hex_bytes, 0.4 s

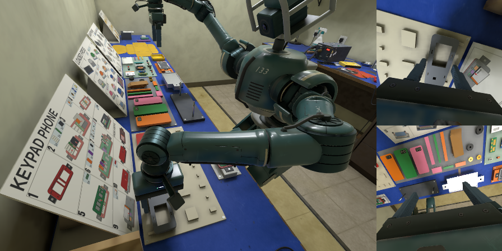R -141 200 945, 0 100 0, -30 0 95, 110. L -51 456 267, 0 100 1, -94 0 -33, 63. Base. Camera 480, 3 59 81, 100 -5 0

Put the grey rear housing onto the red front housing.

800800800800800800000800800800800800800756800800800
